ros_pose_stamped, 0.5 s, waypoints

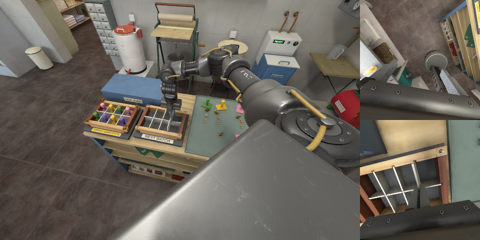R 565 -316 967, 0 0 -100, -75 -66 0, 3. L 414 481 1358, 0 0 -100, 0 -100 0, 110. Base. Head -36 53. Camera 110 -43 1606, 49 -36 -80, -59 -81 0
right_pose: {position: {x: 0.5653, y: -0.3157, z: 0.9673}, orientation: {x: -0.911, y: 0.413, z: -0.001, w: 0.001}}
right_gripper: {position: 0.0029}
left_pose: {position: {x: 0.4144, y: 0.4813, z: 1.3584}, orientation: {x: 1.000, y: 0.000, z: 0.000, w: 0.000}}
left_gripper: {position: 0.1100}
base: {forward: 0.0000, left: 0.0000, turn_left: 0.000}
head: {pan: -0.630, tilt: 0.921}

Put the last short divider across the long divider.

right_pose: {position: {x: 0.5651, y: -0.3164, z: 0.9548}, orientation: {x: -0.911, y: 0.413, z: 0.000, w: 0.000}}
right_gripper: {position: 0.0000}
left_pose: {position: {x: 0.4143, y: 0.4809, z: 1.3586}, orientation: {x: 1.000, y: 0.000, z: 0.000, w: 0.000}}
